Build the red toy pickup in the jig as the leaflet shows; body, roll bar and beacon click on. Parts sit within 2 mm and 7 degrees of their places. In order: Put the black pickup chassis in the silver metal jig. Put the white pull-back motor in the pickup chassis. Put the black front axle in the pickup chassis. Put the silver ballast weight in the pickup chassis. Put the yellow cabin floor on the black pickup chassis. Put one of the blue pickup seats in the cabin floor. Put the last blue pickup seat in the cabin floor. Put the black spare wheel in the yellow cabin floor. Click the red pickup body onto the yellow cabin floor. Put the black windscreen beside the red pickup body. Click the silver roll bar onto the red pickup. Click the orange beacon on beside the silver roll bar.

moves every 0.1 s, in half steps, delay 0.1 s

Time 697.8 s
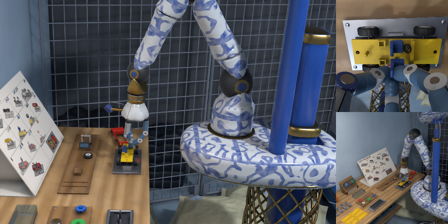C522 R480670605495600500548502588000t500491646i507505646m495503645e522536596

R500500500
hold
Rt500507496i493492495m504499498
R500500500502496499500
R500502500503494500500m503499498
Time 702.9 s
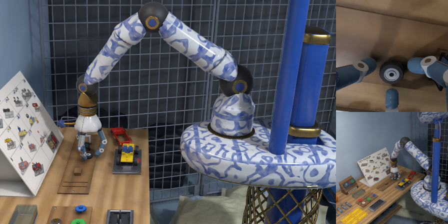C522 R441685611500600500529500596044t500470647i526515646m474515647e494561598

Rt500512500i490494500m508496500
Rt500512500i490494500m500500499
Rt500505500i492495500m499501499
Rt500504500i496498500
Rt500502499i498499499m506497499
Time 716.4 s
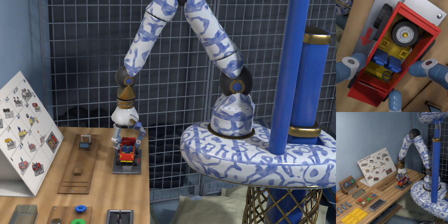C522 R472673608497600508400498495053t500458647i523517644m475520645e515540605

hold
R502502499
R500504497
R500504497
R500504500
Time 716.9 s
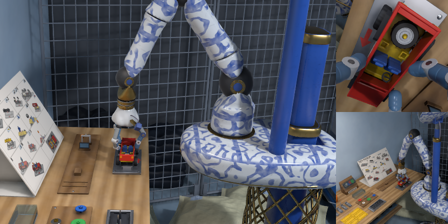C522 R472674607497600509400497495053t500458647i523517644m475520645e515540604

R500508500
R498510501
R498510501
R501510502
R500512500
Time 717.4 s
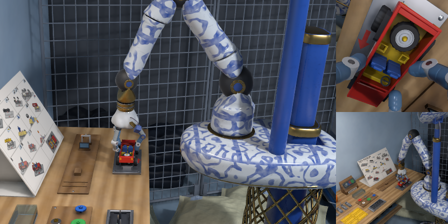C522 R472676607497600508400497495053t500458646i523518644m475520645e514541604

R500514500
R500514500
hold
hold
R500514500t500520495i488488494m514486494
R500516500t500530490i476482486m526479486
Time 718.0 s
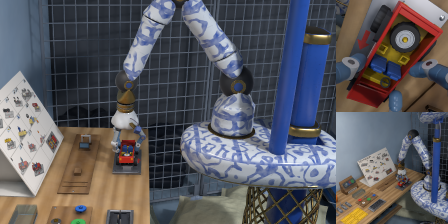C522 R472676607497600509400497496052t500458646i523518644m475520644e513542603

R500518500t500532489i475481485m527478484
R498518501m520480487
R497518500i486482490m514482490
R497520500
R497522500
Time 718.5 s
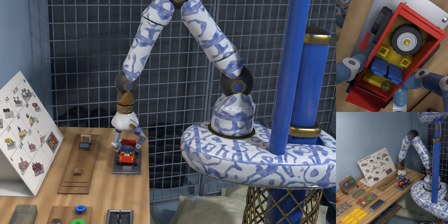C522 R472678607498600509400498496036t500460645i508517638m492517639e512543604

R498522501
R498520501
hold
hold
R498522501
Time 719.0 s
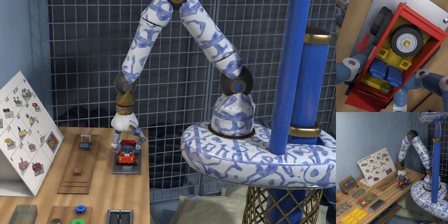C522 R472679607499600509400499496036t500460645i507517638m492517639e511543604

R498526501
R498528501
R498530501
Ri493483494m508483493
hold
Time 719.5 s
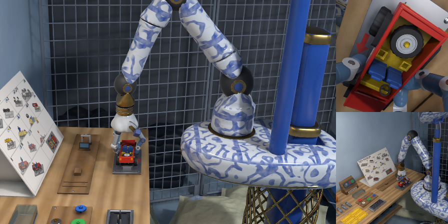C522 R472680607499600509400499496036t500459645i506517637m493517638e510544604

R500526500
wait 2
R500512500
R500502500
R500502500
hold
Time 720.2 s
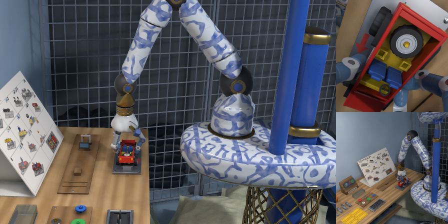C522 R472679607498600509400499496036t500459646i506517638m493517638e511544604

hold
R500504500500498503500
hold
R502504499500496503500
R503504500
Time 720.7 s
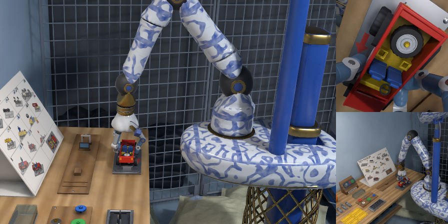C522 R472679607497600509400497495036t500459646i506517638m493517638e511543603

hold
R500504500500498500500
hold
R500502500
hold
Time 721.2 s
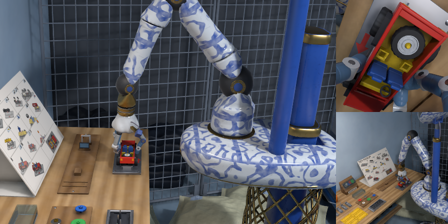C522 R473680607497600508400497493036t500459646i506517638m493517638e511543603

hold
R500502500
R500504500
R500508500
R500510500
R500512500
R500514500
R500516500
R500518500
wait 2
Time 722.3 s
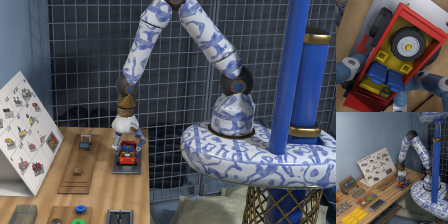C522 R472680607497600509400498493035t500459646i506517637m493517638e510544603

hold
R500508500
R500502500t500524493i493490496m508491495
R500502500t500508499i498495499m502495499
R500502500t500499500i500500499m499500500
R501500502495500507500t500499500i501500500m499500500
R503498500493500514500t500499500i502500500m499500500
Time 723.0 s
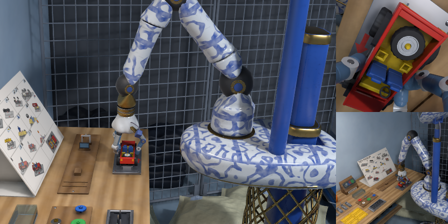C522 R472680607496600508400497493038t500457646i506518638m492518638e510544603

R504496502492498518500t500499500i502500500m498500500
R503496500493496519500t500495500i509502503m491502503
R501494502491496521500t500488500i528509507m473511506
R501492502491498521500t500484500i537514507m465509507
R501492502493498519500t500492500i532507505m471506505
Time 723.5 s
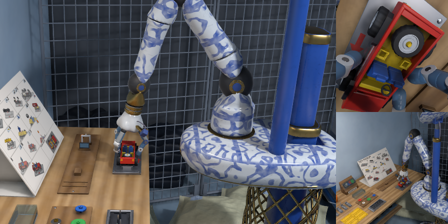C522 R473679607480598500402480491061t500448646i522523643m478523643e514541607

R501490502496498517500t500500501i515501502m486500502
R500488500t500505501i503496501
R500486500t500506500
R500486500501500502500t500505499
R501482502
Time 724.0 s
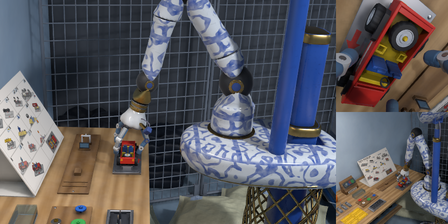C522 R472675607471596498405471491086t500447647i543525647m457525646e518538608

R500474500500500500500t500502500
R500464500t500503500i498498500m502498500
R500456500t500508500i493496500m507495500
R500454500502498499500t500512500i490494500m510494500
R487458506503490497500t500512500i490494500m510494500
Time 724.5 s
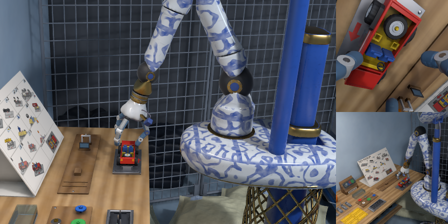C522 R472667607470595498405470491075t500454646i539523647m460523646e527534609

R472466511505482493500t500511500i490494500m510494500e516498537
R456480519508472491500t500511500i489494500m510494500
R446494523509464489500t500511500i489494500m510494500
R442504521508462488500t500511500i489494500m510494500
R440508522508462488500t500508500i493496500
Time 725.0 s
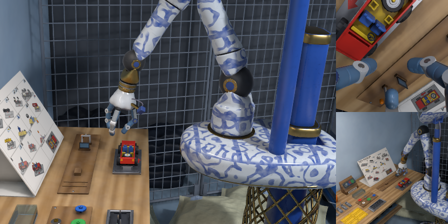C522 R463661611478597498408478467040t500472646i524514647m475514647e528534618

R441510524509460489500t500507498i490494496m510495496
R440512522508460491500t500501500i498499500m502499500
R440514522506462489500t500501500i498499499m502499500
R440514522506460489500t500511496i487492493m513493494
R441516524505460490500t500500501i500500501m500500501
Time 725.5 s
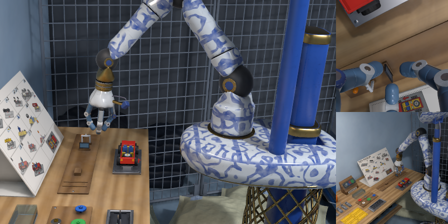C522 R447664617489599499424491436024t500479646i516510646m482510646e515545628

R443518523504462489500t500503499i496498499m504497498
R445522521502464490500t500510495i488493493m512493493
R450528519503466492500t500499501i504502502m497502502
R464532513502476496500
R480532507502486499500
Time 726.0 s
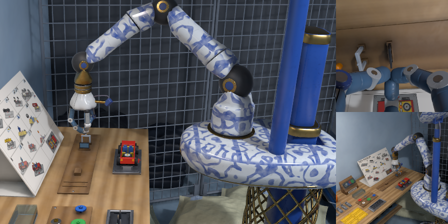C522 R433670623499600500449499414006t500487644i509505643m491505643e503561635

R491526502
R498518501
R500510500
R500502500500500500500
hold
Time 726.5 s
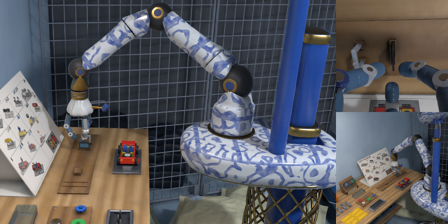C522 R432676624499600500452500412021t500481646i516509646m484509646e499566635

hold
R499516498500498500500
R496530498
R496528498500498500500
R499518498
R500510497
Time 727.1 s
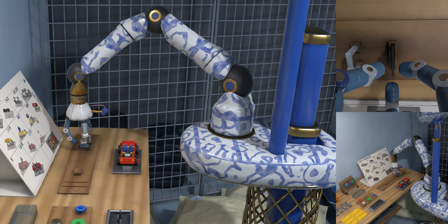C522 R431680623500600500454500411021t500481646i516509646m484509646e497569635

R499508498t500502500i498499500m502499500
R500504500t500504500i496498500m504498500
Rt500504500
Rt500504500i496498500m504498500
Rt500504500i496498500m504497500
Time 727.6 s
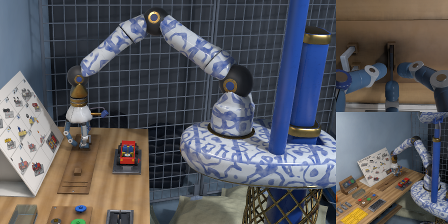C522 R431682623500600500454500411015t500485646i513507646m487508646e496570635

Rt500504500i496498500m504497500
Rt500504500i496498500m504497500
Rt500504500i496498500m504498500
Rt500504500i496498500m504498500
Ri497499500
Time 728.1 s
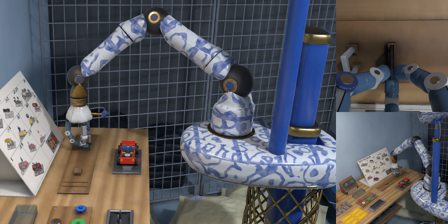C522 R431682623500600500454500411004t500490646i509505647m492505647e496570635

Rt500503498i495497497m505497497
Rt500506496i491494494m509495494
R500498500t500509494i488492491m513493491
R500490500m511494492e505498506
R503478500
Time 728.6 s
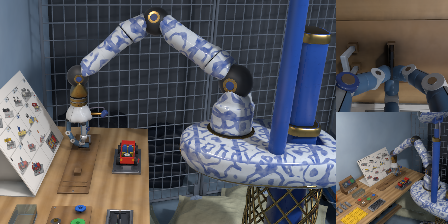C522 R431682623500600500454500411000t500492646i507504646m494503646e496570635

R514462498m510494494
R532448494500500503500
R563440488501500507500
R595438482501500510500i489492492m511494493
R614440479501500510500t500509495i488492492
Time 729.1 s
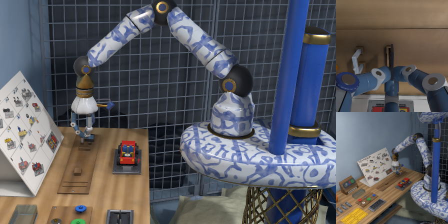C522 R438671622496600500454499411000t500492645i506504646m494503646e504559635

R619448479499500508500
R618460478499500508500
R609474480499500508500
R575504486
R536530493
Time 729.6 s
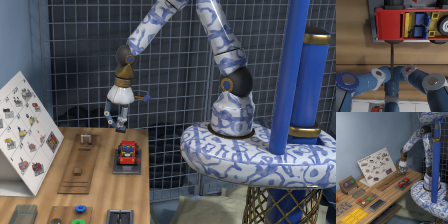C522 R467659616486599501454494411000t500492645i506504646m494503646e530536626

R509542498499500498500
R501538502
R500522500
R500508500t500507496i491493494m509495495
Rt500506497i493494495m507496496
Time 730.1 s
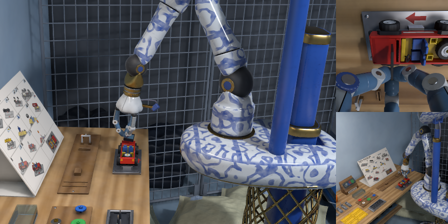C522 R472667615486599500454493411000t500492645i506504646m494503645e527537626

hold
hold
R500502497499498498500
R499504493499496498500
R498504491497494500500
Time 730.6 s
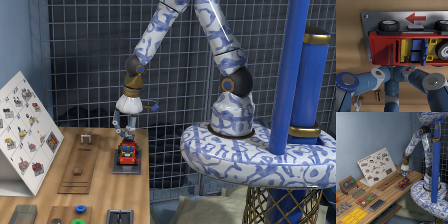C522 R472667615486599500455493411000t500492646i507504646m494503646e526537626

R499504490496494498500
hold
hold
hold
R500500500500502500500
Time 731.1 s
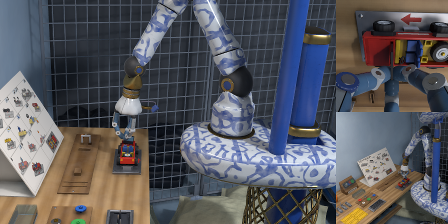C522 R472668613487599497458492410000t500492646i507504646m494503646e525538627

R497502500500504500500
R497504500
R500506500
R503506500
R503504500i493493495m506496496
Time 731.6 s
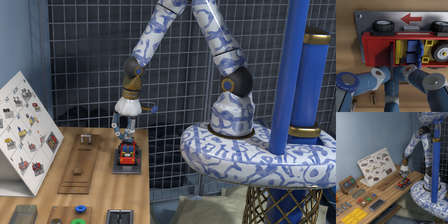C522 R471669613487599498456492410000t500492646i507504646m494503646e525539627

R503502500
R503502500500500497500
R500504500501500492500
R494506500500500487500e483516520
R492506499501500483500
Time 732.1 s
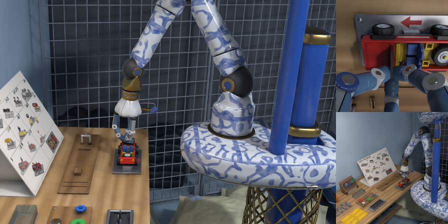C522 R472670613491600498456494410000t500492646i507503646m494503646e523540628

R492508499501500483500
R493510498501500486500
R496508498501500492500
hold
hold
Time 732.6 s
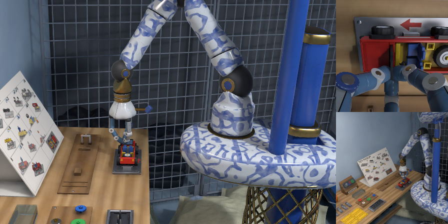C522 R471672613502600499456500410000t500492646i507503646m494503645e517545631

R500500500
hold
Rt500505497i494495496m504498497
Rt500502499i498498499m502499499
Rt500499500i501500500m499500500
Rt500499500i501501500m499501500
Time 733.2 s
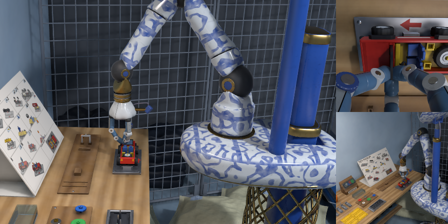C522 R471672613502600499456500410000t500491646i507504646m494503645e517545631

Rt500498500i502501500m498501500
Rt500498500i502501500m498501500
Rt500496500i503502500m497502500
Rt500497500i503502500m496502500
Ri503502500m496502500
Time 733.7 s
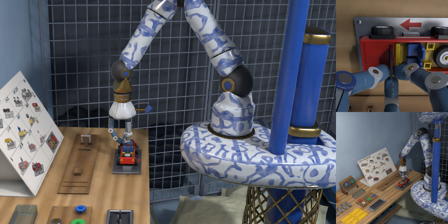C522 R471672613502600499456500410006t500488646i510505646m491504646e517545631

Rm497502501
R500496500t500499500
R500482500
R498464501499504498500t500496500i503502500m497502500
R487454509500518500500t500493500i506504500m494504500
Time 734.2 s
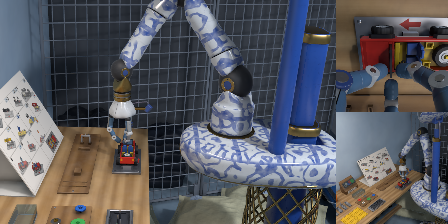C522 R471671613502600499456500410013t500485646i513507646m487507646e518544631

R470454518502536499500m494504500
R454474526503556500500
R445498531501568502500
R442514534501572502500
R442518534501572502500e460530505
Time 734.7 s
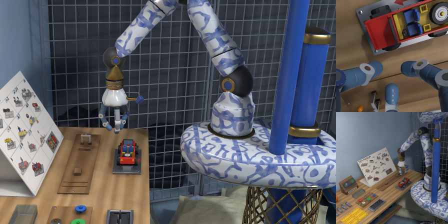C522 R462663618502600499425501433027t500479646i518511646m481511646e519543630

R441518535504574502500e460532503
R442518537504574502500e462532499
R442518534503572503500e461532494
R442518534501572504500
R444518533501570504500
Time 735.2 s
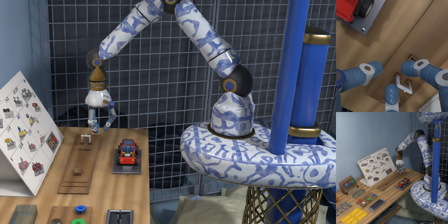C522 R446668628501600499400501495027t500479646i518511646m481511646e508552630

R448516532501564502500
R460512524501550502500
R473508515501532502500
R488504508501516502500
hold
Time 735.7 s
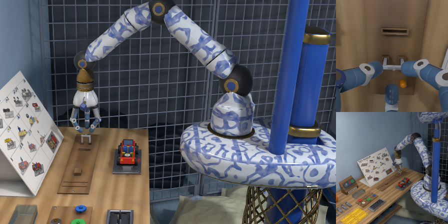C522 R435672635500600500410500544027t500479646i518511646m481511646e500560629

hold
hold
R500508500
R500520500
R500526500
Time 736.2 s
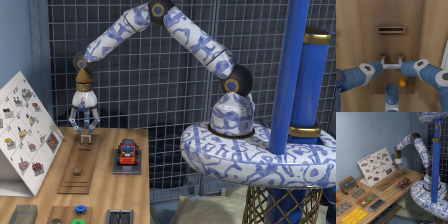C522 R434673635500600500411500546027t500479646i518511646m481511646e500560629

R501524502
R503520500
R500516500
R500510500
R500506500t500502500i498499500m502499500
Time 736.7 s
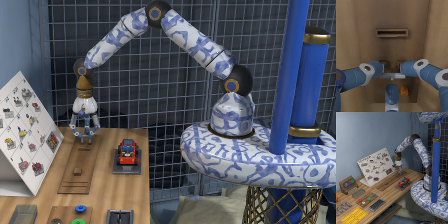C522 R434679635500600500411500546027t500479646i519511646m481511646e498563629

Rt500504500i496498500m504498500
R500502500
Rt500504500i496498500m504498500
Rt500504500i496497500m504498500
Rm504498500
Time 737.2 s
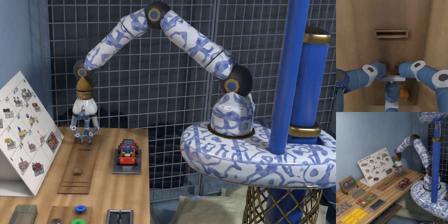C522 R434680635500600500411500546019t500483646i515509646m485509646e497564629

Rt500504500i496497500m504497500
Rt500504501i496498500m504497500
Ri496498500m504497500
Rt500505500i499500500m500500499
Rt500506499m500500499
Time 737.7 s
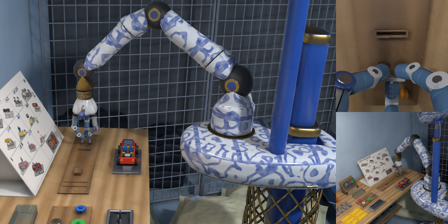C522 R434680635500600500411500546009t500488647i511506647m488507647e497564629

Rt500507499
Rt500502498i495497497m507496497
Rt500504497i490494495m513492494
Rt500508495i486492492m518489490
Rt500510494
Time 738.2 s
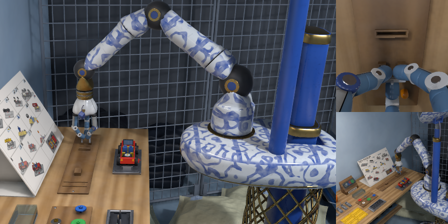C522 R434680635500600500411500546005t500491646i508504646m489507647e497564629

R500498500i489497494
R500490500m515491492
R502480499t500509495m515491491
R508468493
R517456486
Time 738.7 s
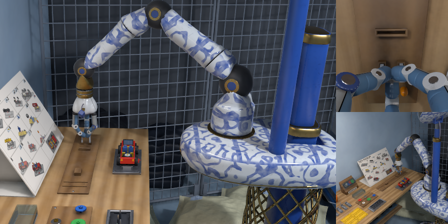C522 R434678635500600500411500546003t500492646i507503645m489507647e498563629

R538448467503500500500i489498495m515490491
R561444448
R577446433506498500500
R583450428t499508496i488499494
R585454427506500498500
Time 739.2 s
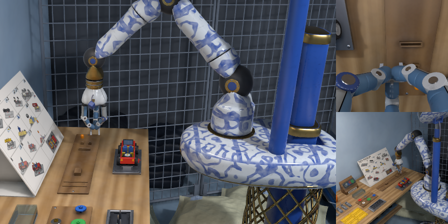C522 R446665625499600503411497546003t500492646i507503645m489506647e509548621

R586456426506500498500
R585458424506500498500
R585464427505500496500
R573484437503500497500t499508496i488499494m515489490
R555506453503500497500
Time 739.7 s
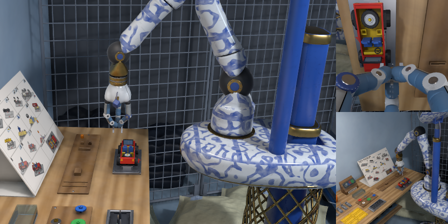C522 R468653606498600508411495545003t500492646i506503645m489506647e527533608

R530526474
R508538491t500509495i489494493m516491491
R500544500
R500544500
R500540500e468516506
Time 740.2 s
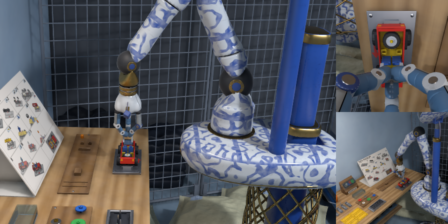C522 R475660600500600509411495545003t500492646i507502645m489506647e526533604

R500534500
R500520500
hold
hold
Ri488496493m514490491
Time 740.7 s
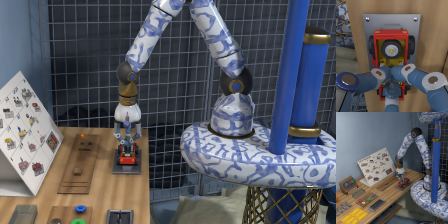C522 R476667599500600509411496545002t500492646i507502645m489506647e521537605

hold
R498502501501502502500
R500504503504506502500
R501504502504508502500
R500504500503508500500
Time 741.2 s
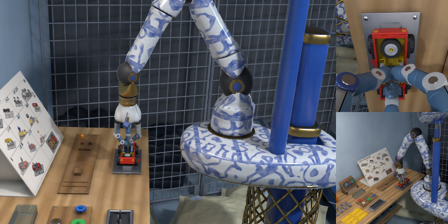C522 R476668600499599511412494547002t500492646i507502645m489506647e520537604

R500504500
R500506500
R500506500
R500506500
R500504500
